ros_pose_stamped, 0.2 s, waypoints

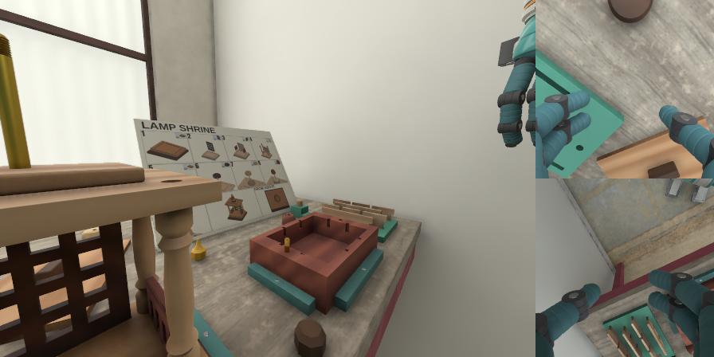R 400 -404 221, 0 -1 -100, -22 98 -1, 45, tips 0 -32 145, 12 30 146, -12 30 146. L 464 449 98, 0 -1 -100, 97 -24 0, 65, tips 0 41 146, 12 -40 146, -12 -40 146. Base. Camera 193 -13 198, 98 -14 -14, -14 -99 0
right_pose: {position: {x: 0.3996, y: -0.4042, z: 0.2210}, orientation: {x: -0.112, y: 0.994, z: -0.004, w: 0.001}}
right_gripper: {position: 0.0446}
right_thumb: {thumb_x: 0.0000, thumb_y: -0.0316, thumb_z: 0.1453}
right_index: {index_x: 0.0115, index_y: 0.0301, index_z: 0.1464}
right_middle: {middle_x: -0.0115, middle_y: 0.0301, middle_z: 0.1464}
left_pose: {position: {x: 0.4637, y: 0.4488, z: 0.0983}, orientation: {x: 0.788, y: 0.616, z: -0.001, w: 0.004}}
left_gripper: {position: 0.0645}
left_thumb: {thumb_x: 0.0000, thumb_y: 0.0415, thumb_z: 0.1457}
left_index: {index_x: 0.0115, index_y: -0.0402, index_z: 0.1463}
left_middle: {middle_x: -0.0115, middle_y: -0.0401, middle_z: 0.1464}
base: {forward: 0.0000, left: 0.0000, turn_left: 0.000}

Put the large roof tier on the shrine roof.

right_pose: {position: {x: 0.3997, y: -0.4043, z: 0.2209}, orientation: {x: -0.112, y: 0.994, z: -0.004, w: 0.001}}
right_gripper: {position: 0.0451}
right_thumb: {thumb_x: 0.0000, thumb_y: -0.0319, thumb_z: 0.1454}
right_index: {index_x: 0.0115, index_y: 0.0304, index_z: 0.1464}
right_middle: {middle_x: -0.0115, middle_y: 0.0304, middle_z: 0.1464}
left_pose: {position: {x: 0.4775, y: 0.4974, z: 0.0843}, orientation: {x: 0.789, y: 0.615, z: 0.000, w: 0.002}}
left_gripper: {position: 0.0644}
left_thumb: {thumb_x: 0.0000, thumb_y: 0.0416, thumb_z: 0.1456}
left_index: {index_x: 0.0115, index_y: -0.0404, index_z: 0.1463}
left_middle: {middle_x: -0.0115, middle_y: -0.0395, middle_z: 0.1467}
base: {forward: 0.0000, left: -0.0001, turn_left: 0.000}
